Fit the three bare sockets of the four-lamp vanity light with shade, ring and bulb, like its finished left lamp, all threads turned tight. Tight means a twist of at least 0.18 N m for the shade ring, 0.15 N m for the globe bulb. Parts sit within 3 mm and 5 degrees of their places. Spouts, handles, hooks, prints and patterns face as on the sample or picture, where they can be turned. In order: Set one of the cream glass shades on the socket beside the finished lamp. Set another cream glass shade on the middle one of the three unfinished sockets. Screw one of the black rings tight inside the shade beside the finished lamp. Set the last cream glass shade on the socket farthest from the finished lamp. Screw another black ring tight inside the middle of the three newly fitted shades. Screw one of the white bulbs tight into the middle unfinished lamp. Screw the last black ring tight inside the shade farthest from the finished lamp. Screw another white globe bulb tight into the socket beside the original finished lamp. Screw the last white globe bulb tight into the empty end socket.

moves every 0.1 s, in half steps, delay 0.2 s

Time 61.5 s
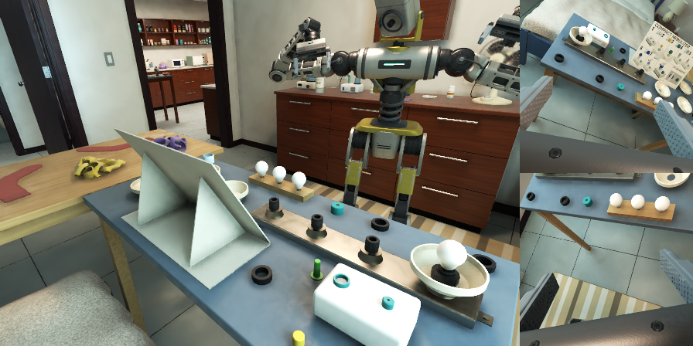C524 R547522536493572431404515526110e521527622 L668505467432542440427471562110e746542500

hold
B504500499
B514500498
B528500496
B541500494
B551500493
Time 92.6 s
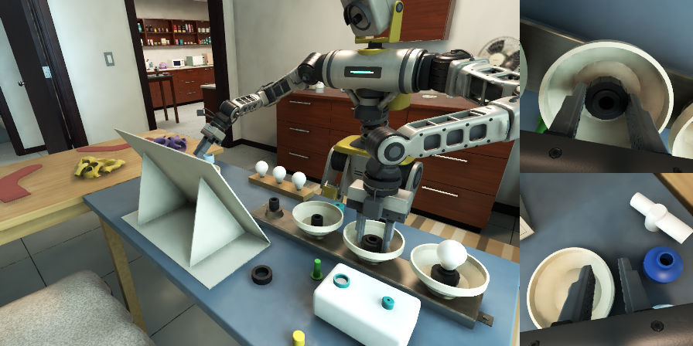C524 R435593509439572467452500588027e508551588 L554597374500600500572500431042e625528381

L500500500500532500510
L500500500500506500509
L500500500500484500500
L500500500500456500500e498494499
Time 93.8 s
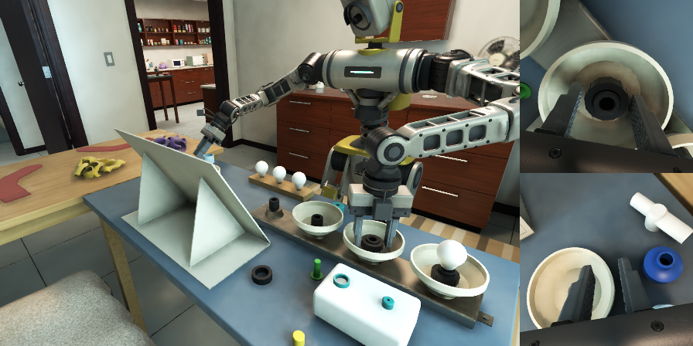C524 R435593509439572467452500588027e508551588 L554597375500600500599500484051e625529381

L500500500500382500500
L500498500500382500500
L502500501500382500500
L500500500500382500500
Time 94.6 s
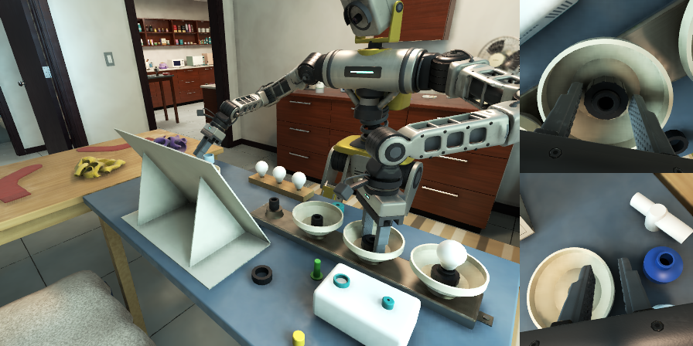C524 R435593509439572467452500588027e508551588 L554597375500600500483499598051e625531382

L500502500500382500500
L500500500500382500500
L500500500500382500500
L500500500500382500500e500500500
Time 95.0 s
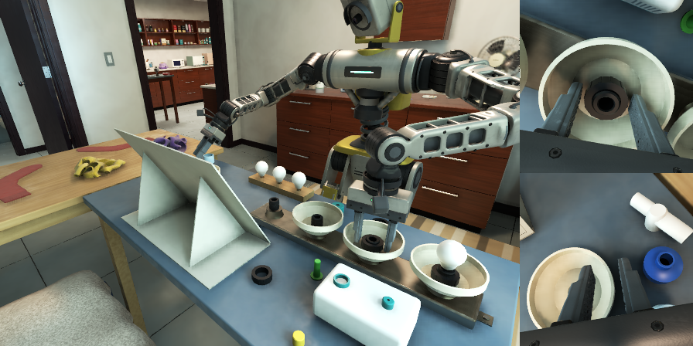C524 R435593509439572467452500588027e508551588 L554597375500600500418500557051e625532382

L500500500500384500500
L500500500500384500500
L502500501500384500500
L500500500500398500500
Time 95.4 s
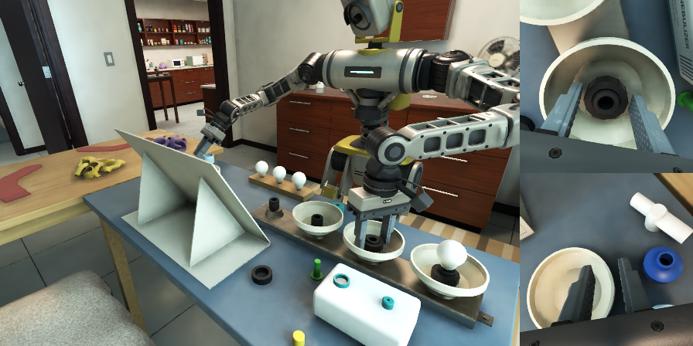C524 R435593509439572467452500588027e508551588 L554597375500600500407500462051e626533382

L500500500500418500487
L500500500500444500500
L500500500501466498500
L500500500500484500500
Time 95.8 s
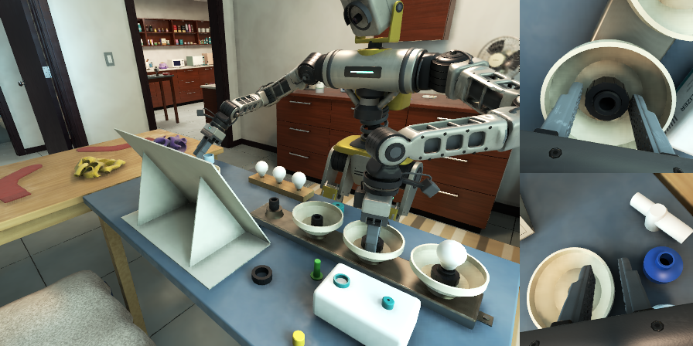C524 R435593509439572467452500588027e508551588 L554597375500600500453500412051e626534382

L500500500500496500495
hold
hold
hold
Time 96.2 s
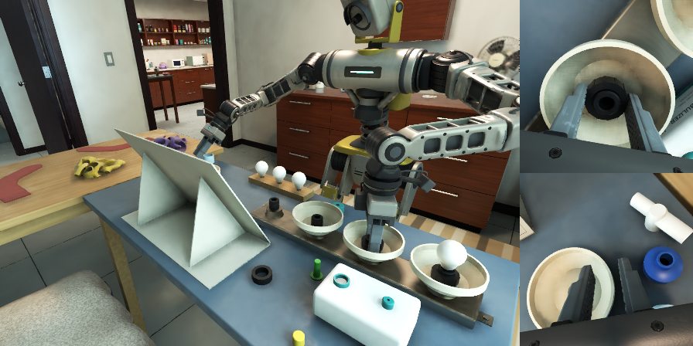C524 R435593509439572467452500588027e508551588 L554597375500600500474500403041e626535382

hold
L500500500500534500500
L500500500500572500500
L500500500500594500500
L500500500500604500500e499488497
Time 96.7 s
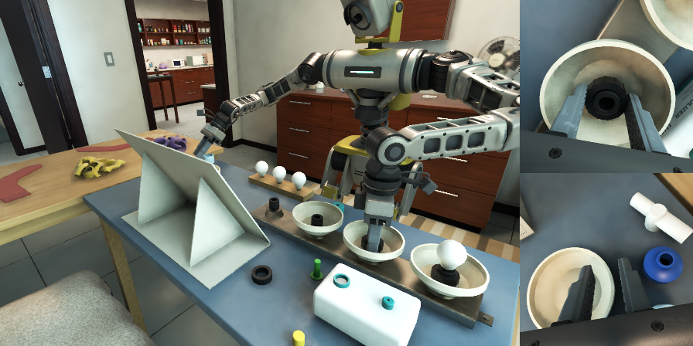C524 R435593509439572467452500588027e508551588 L554597375500600500457500410041e626535382

L500500500500608500500
L500500500500610500500
L500500500500610500500
L500500500500610500500
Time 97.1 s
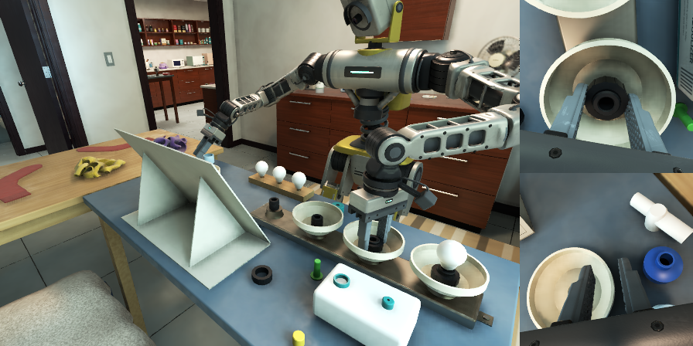C524 R435593509439572467452500588027e508551588 L554597375500600500406500466041e626533382

L500500500500610500500
L500500500500610500500
L500500500500610500500
L500500500500610500500
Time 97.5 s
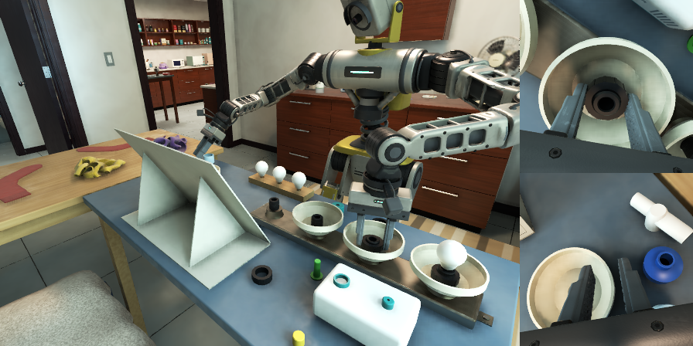C524 R435593509439572467452500588027e508551588 L554597375500600500412500547041e626532382

L500500500500610500500e501488498
L500500500500610500500
L500500500500610500500
L500500500500610500500
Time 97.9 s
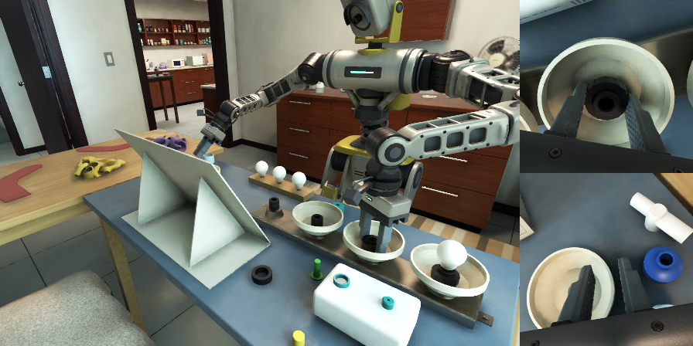C524 R435593509439572467452500588027e508551588 L554597375500600500476500597041e625531382

L500500500500610500500
L500500500500610500500
L500500500500610500500
L500500500500610500500
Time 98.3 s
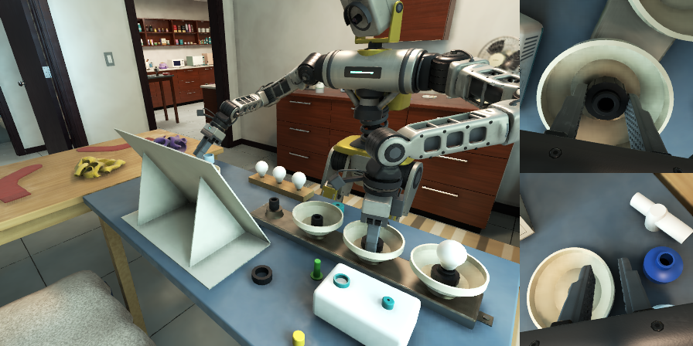C524 R435593509439572467452500588027e508551588 L554597374500600500547500589041e625530382

L500500500500610500500
L500500500500610500500e496488499
L500500500500610500500
L500500500500610500500
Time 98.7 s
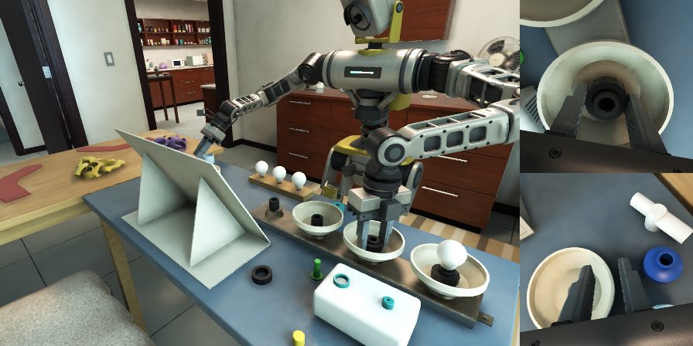C524 R435593509439572467452500588027e508551588 L554597374500600500599500515041e625530381

L500500500500612500500
L500500500500608500500
L500500500500594500500
L500500500500578500500
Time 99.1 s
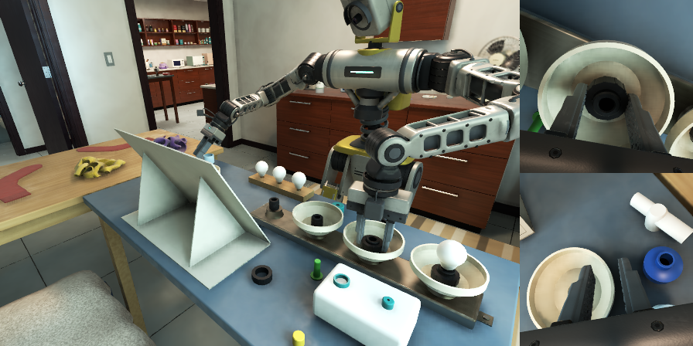C524 R435593509439572467452500588027e508551588 L554598374500600500577500436041e625528381

L500500500500554500500
L500500500500530500510
L500500500500506500500
L500500500500482500500
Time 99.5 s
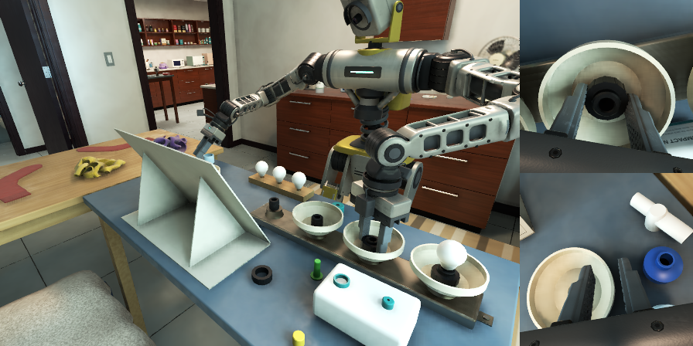C524 R435593509439572467452500588027e508551588 L554598374500600500537500407041e625528381

L500500500500454500500
L500500500500430500500
L500500500500406500500
L500500500500390500500
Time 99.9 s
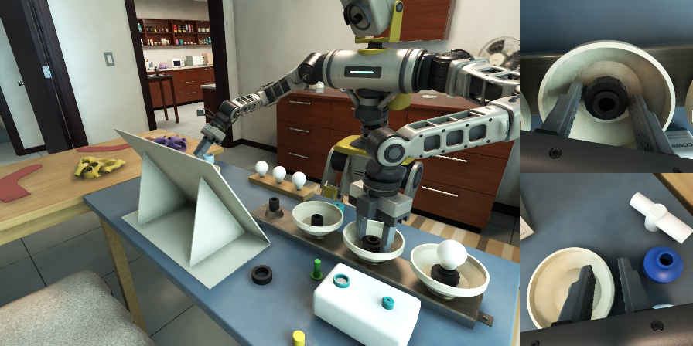C524 R435593509439572467452500588027e508551588 L554598375500600500556500417051e625528381

L502500501500384500500e498498499
L502500501500382500500
L500498500500382500500
L500500500500382500500
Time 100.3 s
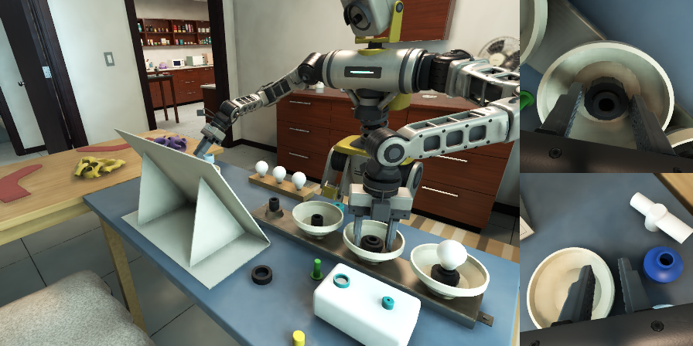C524 R435593509439572467452500588027e508551588 L554598375500600500599500485051e625529381

L500500500500382500500
L500500500500382500500
L500500500500382500500
L500500500500382500500e500500500
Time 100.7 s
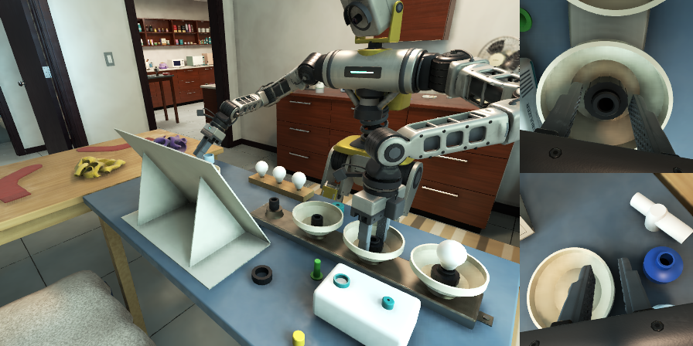C524 R435593509439572467452500588027e508551588 L554597375500600500574500568051e625530382

L500500500500382500500
L500500500500382500500
L500500500500382500500
L500500500498382499500
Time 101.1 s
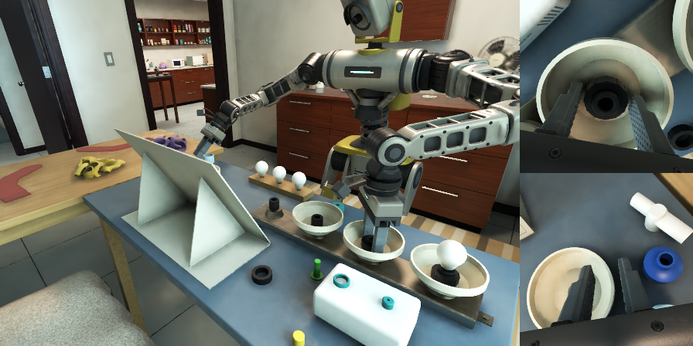C524 R435593509439572467452500588027e508551588 L554597375500600500493500600051e625530382

L500500500498382499500
L499500502500382500500
L500500500500382500500e500500500
L500500500500382500500
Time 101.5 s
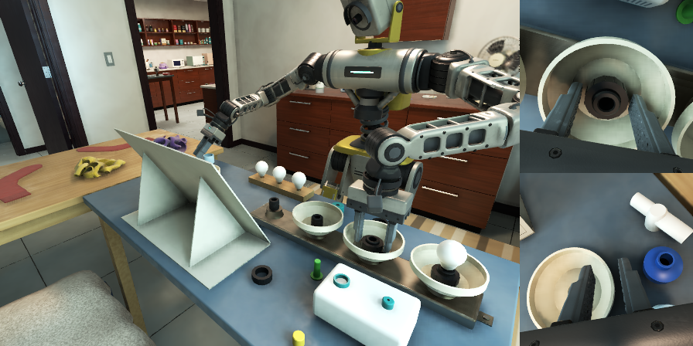C524 R435593509439572467452500588027e508551588 L554597375500600500418500557051e625532382

L500500500500382500500
L500502500500382500500
L500500500500382500500
L500500500500386500500
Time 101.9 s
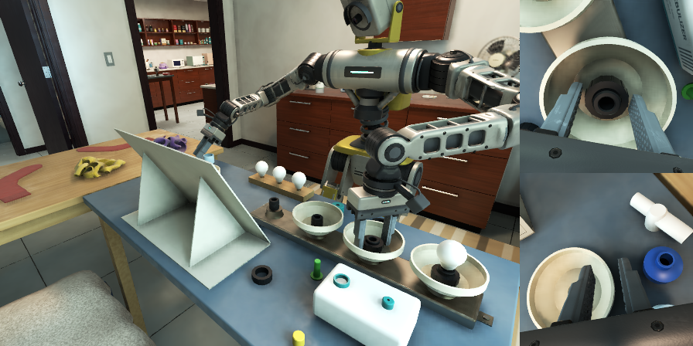C524 R435593509439572467452500588027e508551588 L554597375500600500402500482051e626533382

L500500500500400500500
L500500500500418500487e498498499
L500500500500444500500
L500500500500466500500
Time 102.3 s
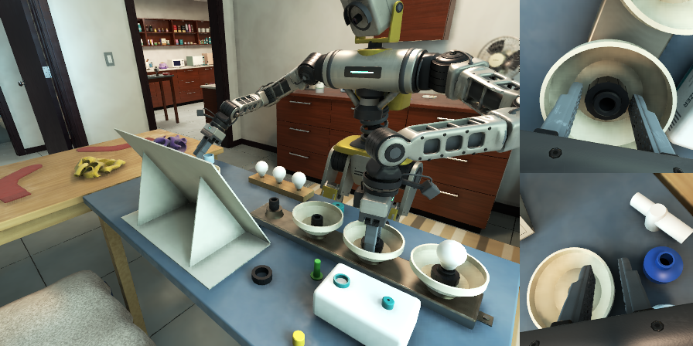C524 R435593509439572467452500588027e508551588 L554597375500600500454500411046e626535382

L500500500500484500500
L500500500500496500494
hold
hold
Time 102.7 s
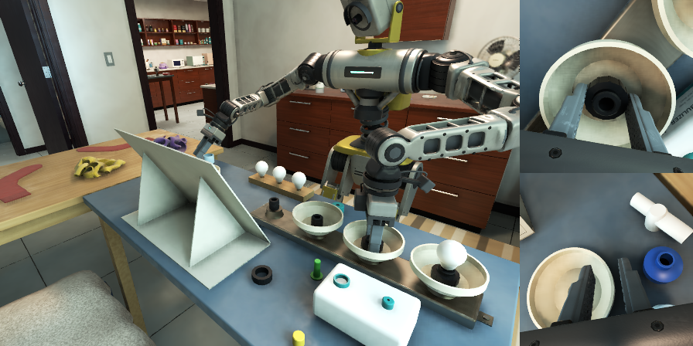C524 R435593509439572467452500588027e508551588 L554597375500600500475500403042e626534382

L500500500500534500500
L500500500500572500500
L500500500500594500500
L500500500500604500500
L500500500500608500500
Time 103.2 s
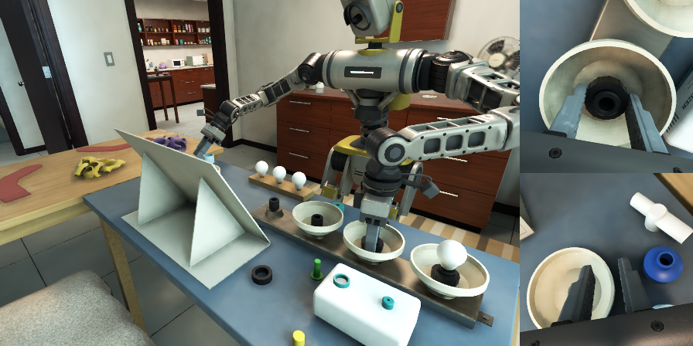C524 R435593509439572467452500588027e508551588 L554597375500600500443500418042e626534382

L500500500500610500500
L500500500500610500500
L500500500500610500500
L500500500500610500500e501486498
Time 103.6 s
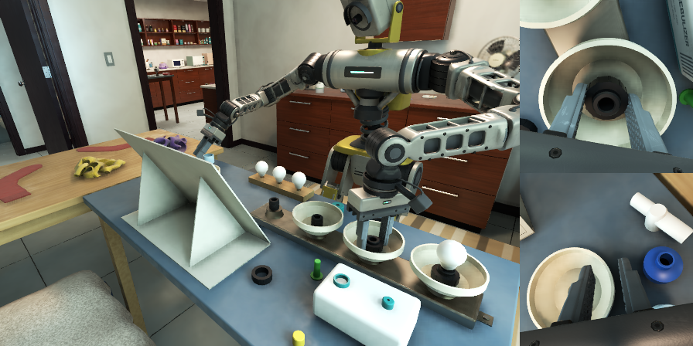C524 R435593509439572467452500588027e508551588 L554598375500600500401500486042e626533382

L500500500500610500500
L500500500500610500500
L500500500500612500500
L500500500500612500500
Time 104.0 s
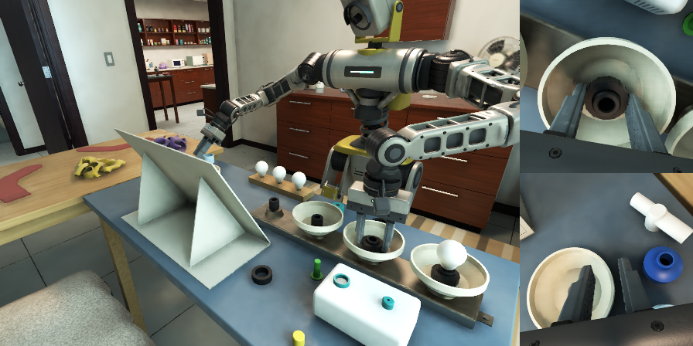C524 R435593509439572467452500588027e508551588 L554598375500600500423500564042e625531382

L500500500500610500500
L500500500500610500500
L500500500500610500500
L500500500500610500500
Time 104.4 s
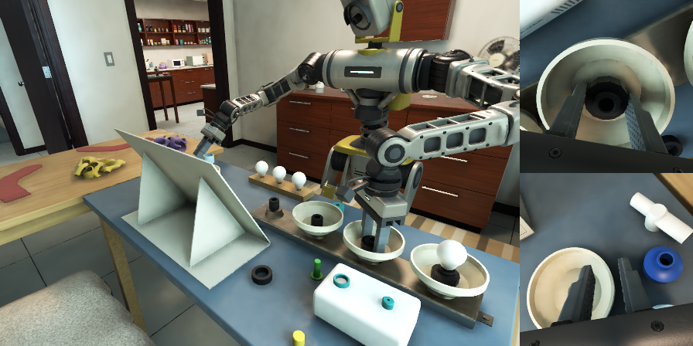C524 R435593509439572467452500588027e508551588 L554598375500600500496500600042e625531382

L500500500500610500500
L499500502500610500500
L499500502500610500500e496492499
L499500502500612500500
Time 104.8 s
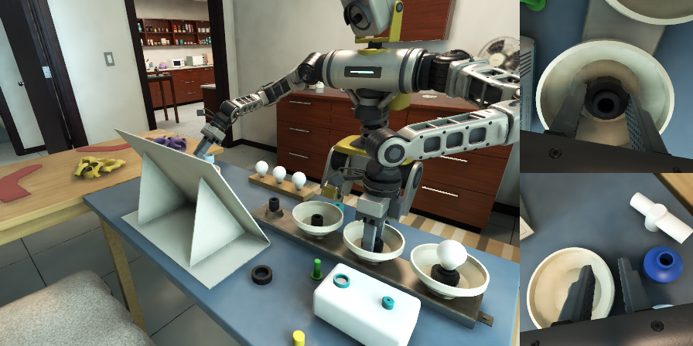C524 R435593509439572467452500588027e508551588 L554598374500600500572500570042e625530382

L499500502500612500500
L499500502500610500500
L499500502500610500500
L499500502500610500500
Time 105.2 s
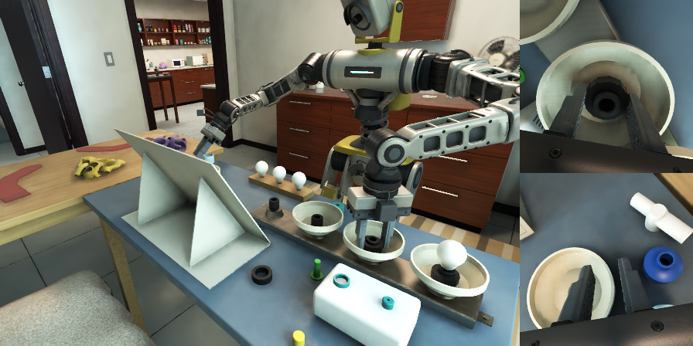C524 R435593509439572467452500588027e508551588 L554598374500600500600500493042e625529381

L499500502500608500500
L500500500500594500500
L500500500500578500500e496488499
L500500500500554500500
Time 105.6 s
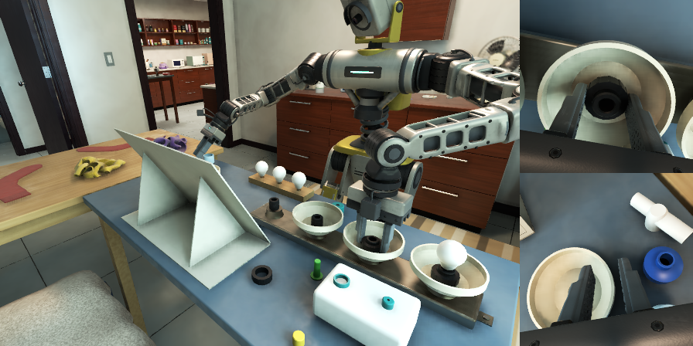C524 R435593509439572467452500588027e508551588 L554598374500600500564500423042e625529381

L500500500500530500510
L500500500500506500509
L500500500500484500500
L500500500500456500500
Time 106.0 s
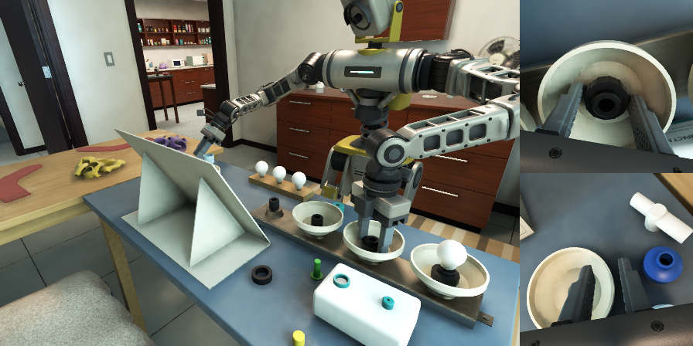C524 R435593509439572467452500588027e508551588 L554598375500600500534500406052e624527381

L500500500500430500500
L500500500500408500500
L500500500500394500500
L500500500500388500500
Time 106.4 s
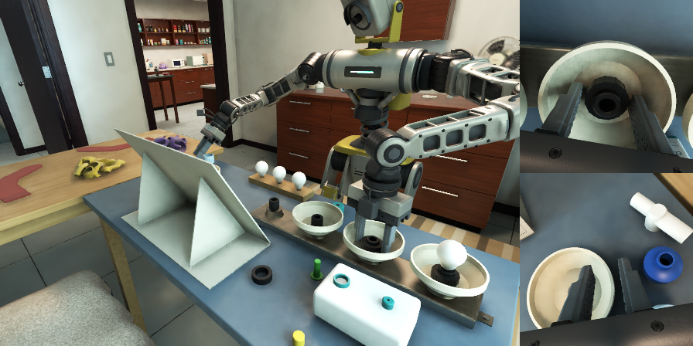C524 R435593509439572467452500588027e508551588 L554598375500600500568500427051e625528381

L500500500500386500500
L500500500500386500500
L502500501500386500500
L500500500500386500500
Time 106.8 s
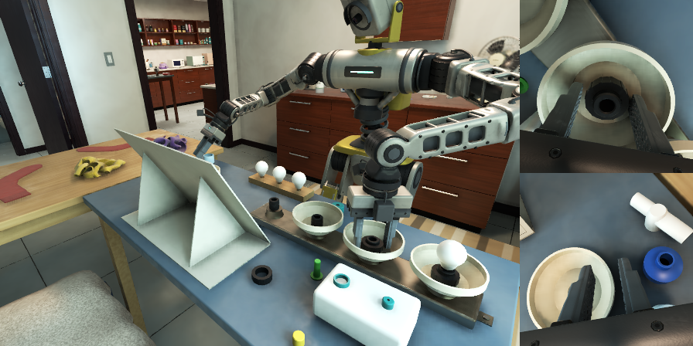C524 R435593509439572467452500588027e508551588 L554598375500600500600500503051e625529381

L500500500500386500500e498496499
L500500500500388500500
L500498500500388500500
L500500500500386500500
